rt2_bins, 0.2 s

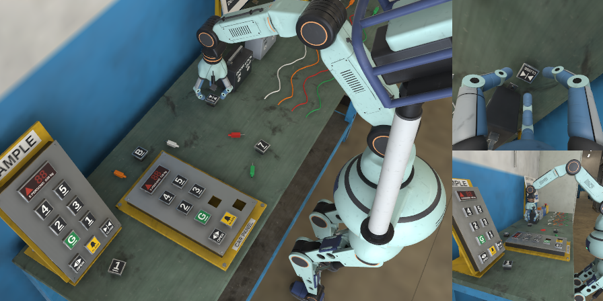R 546 13 62, 0 0 -100, 100 5 0, 57, tips 0 -37 146, 32 18 147, -31 18 146. Base. Camera -20 957 1263, 28 -51 -81, -87 -50 2

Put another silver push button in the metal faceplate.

0 129 128 125 128 128 128 152 128 128 128 128 128 128 128 128 128 128 128 128
